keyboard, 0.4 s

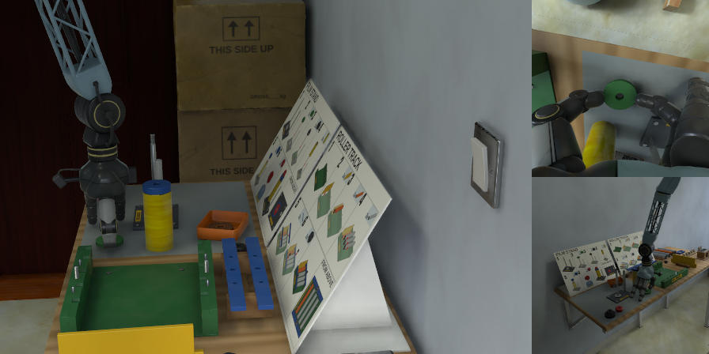R -334 708 1712, 0 100 0, -21 0 98, 47, tips 0 -37 159, 30 113 167, 0 33 160, -30 116 164. Camera 723, 0 32 95, 100 1 0

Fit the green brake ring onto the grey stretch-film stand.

> r8 x15 index 0 -9 5 middle 0 -2 -1 ring 0 -8 6
